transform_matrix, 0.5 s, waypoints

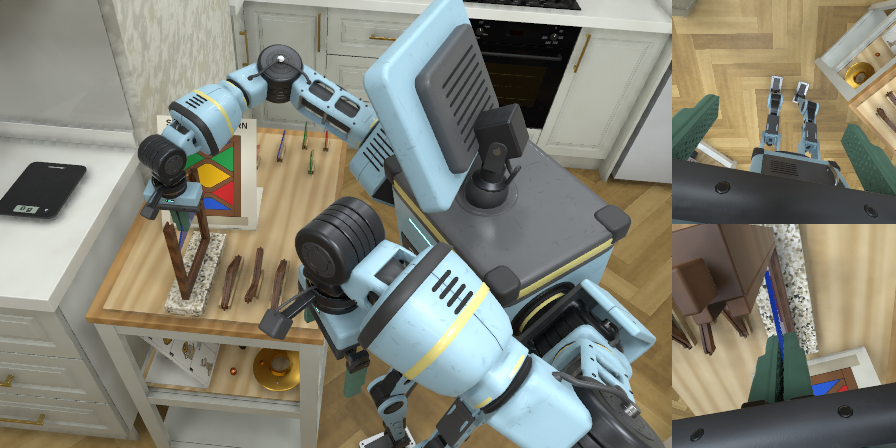R 491 -425 1067, -5 -7 -100, 86 -52 -1, 3. L 402 141 1324, 1 -1 -100, 0 -100 1, 110. Base. Camera 578 457 1919, -34 -62 -71, -90 44 4
right matrix: 0.513 0.857 -0.048 0.491 0.854 -0.516 -0.068 -0.425 -0.083 -0.006 -0.997 1.067; gripper: 0.003
left matrix: 1.000 0.001 0.009 0.402 0.001 -1.000 -0.005 0.141 0.009 0.005 -1.000 1.324; gripper: 0.110
base: 0.000 0.000 0.000

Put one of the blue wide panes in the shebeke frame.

right matrix: 0.514 0.856 -0.049 0.490 0.853 -0.517 -0.078 -0.426 -0.092 -0.002 -0.996 0.975; gripper: 0.000
left matrix: 1.000 0.001 0.002 0.402 0.001 -1.000 0.000 0.141 0.002 0.000 -1.000 1.323
